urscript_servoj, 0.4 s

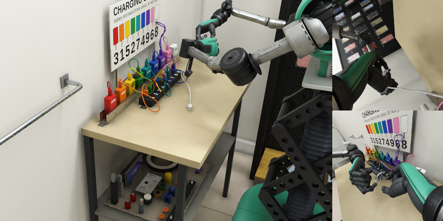R joints 29 36 -12 78 95 -75 -13, 513 -198 141, -30 69 -66, 88 46 8, 12, tips 15 27 125, 15 66 126, 7 43 74, -10 40 66, -22 39 60. L joints 54 10 -64 60 -54 60 8, 495 -168 128, 41 -88 -26, 91 41 5, 3, tips 18 -34 106, 18 -58 108, 7 -45 63, -10 -43 56, -22 -41 51. Torso joints 309. Base. Camera 28 1398 744, 33 -80 -50, -92 -40 4
servoj([0.5013, 0.6207, -0.2084, 1.3652, 1.6548, -1.3155, -0.2258]) # right
rq_move(223) # right
set_thumb([0.015, 0.027, 0.125]) # right
set_index([0.015, 0.066, 0.126]) # right
set_middle([0.007, 0.043, 0.074]) # right
set_ring([-0.010, 0.040, 0.066]) # right
set_little([-0.022, 0.039, 0.060]) # right
servoj([0.9401, 0.1794, -1.1169, 1.0544, -0.9487, 1.0400, 0.1340]) # left
rq_move(248) # left
set_thumb([0.018, -0.034, 0.106]) # left
set_index([0.018, -0.058, 0.108]) # left
set_middle([0.007, -0.045, 0.063]) # left
set_ring([-0.010, -0.043, 0.056]) # left
set_little([-0.022, -0.041, 0.051]) # left
set_torso([0.309])
set_base([0.000, 0.000, 0.0000])

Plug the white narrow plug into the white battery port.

servoj([0.4825, 0.6028, -0.2158, 1.3878, 1.6594, -1.3109, -0.2186]) # right
rq_move(224) # right
set_index([0.016, 0.065, 0.126]) # right
set_middle([0.007, 0.044, 0.074]) # right
set_little([-0.021, 0.039, 0.060]) # right
servoj([0.9382, 0.1791, -1.1145, 1.0539, -0.9465, 1.0410, 0.1303]) # left
rq_move(255) # left
set_thumb([0.019, -0.037, 0.104]) # left
set_index([0.020, -0.052, 0.105]) # left
set_ring([-0.010, -0.042, 0.056]) # left
set_little([-0.021, -0.041, 0.051]) # left
set_base([0.000, 0.000, -0.0001])
